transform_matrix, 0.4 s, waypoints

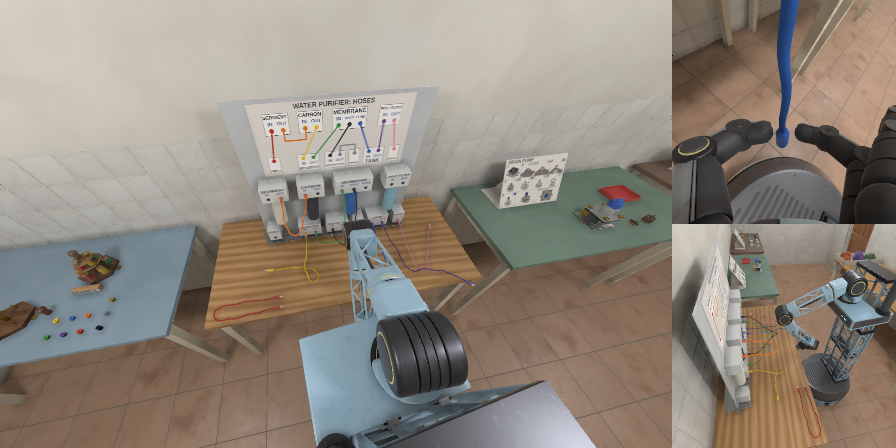R 290 -217 623, 22 -71 -67, -83 -50 25, 24, tips 0 -25 158, 30 122 159, 0 23 160, -30 122 159. Base. Head -16 50. Camera 14 182 1887, 62 -18 -77, -28 -96 0
matrix: 0.511 -0.830 0.225 0.290 -0.501 -0.500 -0.707 -0.217 0.699 0.248 -0.671 0.623; gripper: 0.024; thumb: 0.000 -0.025 0.158; index: 0.030 0.122 0.159; middle: 0.000 0.023 0.160; ring: -0.030 0.122 0.159
base: 0.000 0.000 0.000
head: -0.279 0.873

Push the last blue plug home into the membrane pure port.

matrix: 0.511 -0.830 0.225 0.286 -0.501 -0.500 -0.707 -0.214 0.699 0.248 -0.671 0.616; index: 0.030 0.125 0.156; ring: -0.030 0.125 0.157
